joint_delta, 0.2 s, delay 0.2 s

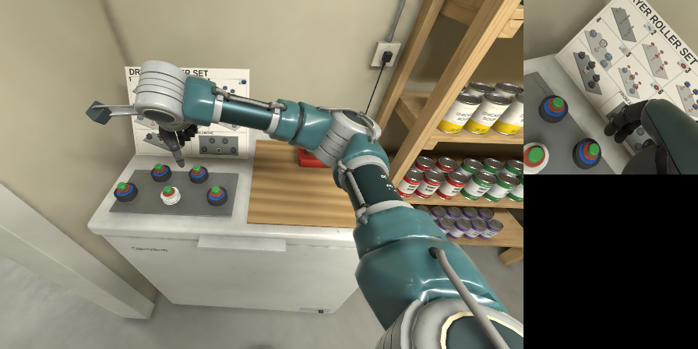R joints 82 32 -69 104 50 -97 71, 588 -44 201, 2 2 -100, 99 -14 1, 62, tips 15 9 124, 24 85 125, 7 86 126, -10 40 66, -22 39 59. Torso joints 680. Base. Head -26 46. Camera 126 -39 552, 62 -31 -72, -45 -90 0

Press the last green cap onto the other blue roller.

done
